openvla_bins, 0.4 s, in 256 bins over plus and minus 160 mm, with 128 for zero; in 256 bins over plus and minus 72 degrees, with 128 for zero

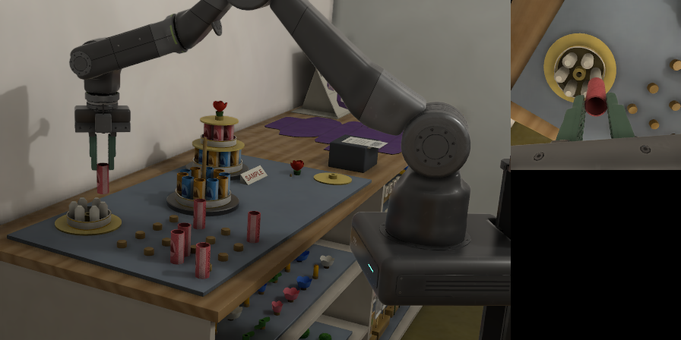R -321 -13 1597, -5 96 28, 97 -2 25, 24. Base. Camera 595, 5 -96 -28

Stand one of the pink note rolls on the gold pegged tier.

127 134 129 128 128 128 48 128 128 128
